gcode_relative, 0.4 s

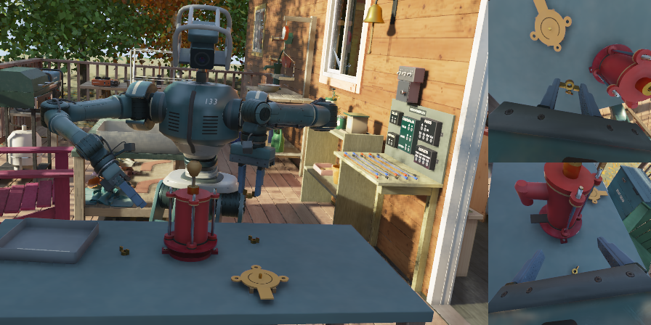R 521 -36 138, 9 75 -66, 90 23 38, 102. L 517 267 211, 0 0 -100, -27 -96 0, 37. Base. Camera 1737 418 587, -96 -14 -24, -16 98 7

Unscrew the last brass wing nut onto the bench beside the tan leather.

T1 G91 G1 X-12.4 Y13.7 Z-2.7 A11.3 B9.1 C-6.2 S102.0
T2 G91 G1 X-4.9 Y15.5 Z-83.9 A-0.1 B-0.1 C-6.2 S0.0
